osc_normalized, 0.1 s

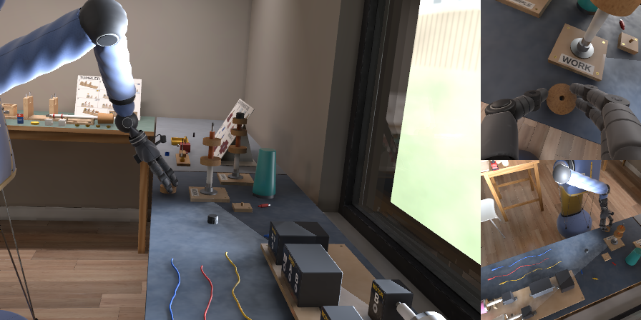R 727 -44 40, 56 6 -83, 28 -95 12, 43, tips 0 -35 176, 15 25 176, -15 37 178. Base. Camera 685 -1747 529, 17 96 -22, 99 -15 7

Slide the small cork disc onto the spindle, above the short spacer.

[0.022, -0.003, 0.127, 0.000, 0.000, 0.000, 0.63, 0.000, 0.000, 0.000, 0.000, 0.000, 0.000, 0.000, 0.000, 0.000, 0.000, 0.000, 0.000]
